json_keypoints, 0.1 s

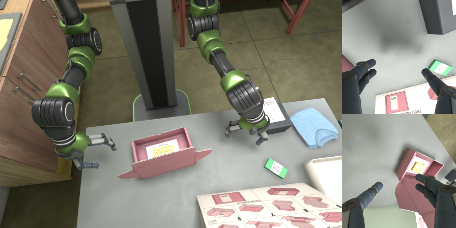R 504 -191 180, 8 44 -89, -59 75 31, 70, tips 0 -44 145, 12 43 146, -12 43 147. L 483 324 110, 8 -5 -100, 46 89 -1, 98, tips 0 58 146, 12 -57 147, -12 -56 147. Base. Camera 708 51 819, -46 1 -89, 12 99 -5
{"right": {"points": [493.8, -243.2, 287.8, 530.0, -224.0, 166.5, 477.2, -157.2, 194.4], "thumb": [0.0, -44.0, 145.4], "index": [11.5, 42.8, 146.4], "middle": [-11.5, 42.8, 146.6]}, "left": {"points": [473.5, 330.4, 229.9, 510.5, 376.1, 109.9, 456.5, 271.7, 111.1], "thumb": [0.0, 58.0, 145.6], "index": [11.5, -56.7, 147.0], "middle": [-11.5, -56.4, 147.0]}, "base": [0.0, 0.0, 0.000]}

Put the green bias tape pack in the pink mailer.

{"right": {"points": [493.5, -243.3, 287.9, 529.9, -224.4, 166.4, 476.7, -157.0, 194.5], "thumb": [0.0, -44.4, 145.5], "index": [11.5, 43.2, 146.5], "middle": [-11.5, 42.8, 146.5]}, "left": {"points": [515.8, 391.6, 225.9, 560.8, 432.2, 106.6, 493.3, 335.2, 106.7], "thumb": [0.0, 59.1, 145.5], "index": [11.5, -57.1, 146.9], "middle": [-11.5, -56.8, 147.0]}}
